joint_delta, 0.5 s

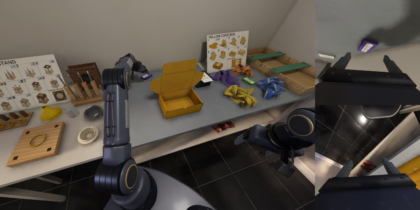R joints -27 -6 -5 114 -25 71 28, 348 -192 177, 20 0 -98, -1 100 0, 90. L joints 17 48 -22 47 26 40 -41, 713 515 77, 67 5 -74, -8 100 0, 100. Torso joints 382. Base. Head 27 48. Camera 43 37 594, 59 30 -74, 46 -89 0

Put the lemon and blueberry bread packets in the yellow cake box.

R500501500500500500500500 L520576511416504508504500 B500500500 E499500
